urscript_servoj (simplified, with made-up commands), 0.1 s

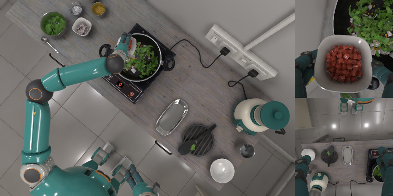R joints 167 61 -89 83 141 -115 -23, 353 -117 499, 0 0 -100, 0 100 0, 126, tips 0 -75 146, 12 74 147, -12 74 147. L joints 124 63 -94 74 -103 74 -115, 717 311 223, 50 29 -82, -76 -32 -57, 81, tips 0 50 145, 12 -50 147, -12 -46 147. Torso joints 413. Camera 528 27 1213, 6 5 -100, 63 -78 0
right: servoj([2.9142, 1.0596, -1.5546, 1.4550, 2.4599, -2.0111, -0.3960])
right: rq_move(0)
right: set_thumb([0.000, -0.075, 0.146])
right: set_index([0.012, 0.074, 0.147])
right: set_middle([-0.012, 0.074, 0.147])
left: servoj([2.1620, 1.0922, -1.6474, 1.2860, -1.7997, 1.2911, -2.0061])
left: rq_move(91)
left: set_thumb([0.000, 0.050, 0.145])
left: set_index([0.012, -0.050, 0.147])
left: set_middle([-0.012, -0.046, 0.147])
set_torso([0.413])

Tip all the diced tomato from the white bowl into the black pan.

right: servoj([2.9129, 1.0609, -1.5550, 1.4567, 2.4598, -2.0099, -0.3963])
left: servoj([2.1790, 1.0193, -1.7247, 1.2739, -1.9448, 1.3412, -1.9815])
left: rq_move(122)
left: set_thumb([0.000, 0.024, 0.143])
left: set_index([0.012, -0.019, 0.143])
left: set_middle([-0.012, -0.021, 0.143])
